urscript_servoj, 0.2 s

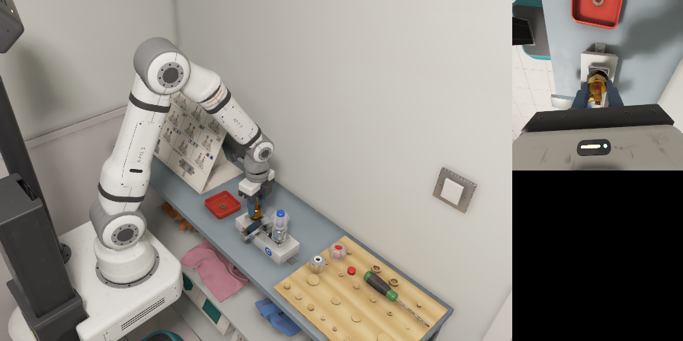R joints 12 17 129 0 34 -112, 444 -85 946, 0 0 -100, 99 16 0, 31. Torso joints 513. Base. Camera -249 -807 1873, 54 57 -62, 74 -68 2
servoj([0.2158, 0.3014, 2.2446, -0.0011, 0.5965, -1.9471])
rq_move(182)
set_torso([0.513])
set_base([0.000, 0.000, 0.0000])

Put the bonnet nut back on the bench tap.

servoj([0.2156, 0.3118, 2.2392, 0.0039, 0.5995, -1.4090])
rq_move(254)
set_base([0.000, 0.000, -0.0001])
